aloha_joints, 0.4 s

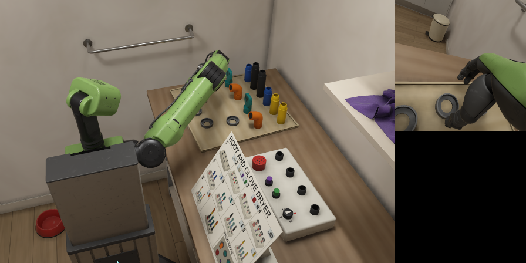R joints -43 130 65 69 83, 506 -443 91, -7 0 -100, 47 88 -3, 74, tips 15 2 125, 24 91 125, 7 91 125, -10 40 66. Torso joints 520. Base. Camera -895 -85 1187, 72 -19 -67, -27 -96 -2
[-0.743, 2.268, 1.135, 1.202, 1.454, 0.77, 0.015, 0.002, 0.125, 0.024, 0.091, 0.125, 0.007, 0.091, 0.125, -0.010, 0.040, 0.066, 0.520, 0.000, 0.000, 0.000]

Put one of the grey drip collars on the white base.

[-0.760, 2.236, 1.199, 1.046, 1.574, 0.77, 0.015, 0.002, 0.125, 0.024, 0.091, 0.125, 0.007, 0.091, 0.125, -0.010, 0.040, 0.066, 0.520, 0.000, 0.000, 0.000]
